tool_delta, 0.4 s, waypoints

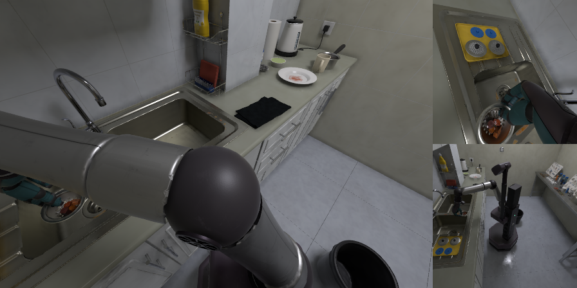R -389 382 154, 30 95 -7, -93 31 20, 0, tips 15 40 125, 22 52 122, 5 52 122, -10 40 66, -21 39 59. Base. Head 2 48. Camera 1334, 0 74 67, 100 0 0

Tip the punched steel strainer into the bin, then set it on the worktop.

R452466510502501509500t501515495i500495498m500495497r500500500l500500500 B500500500
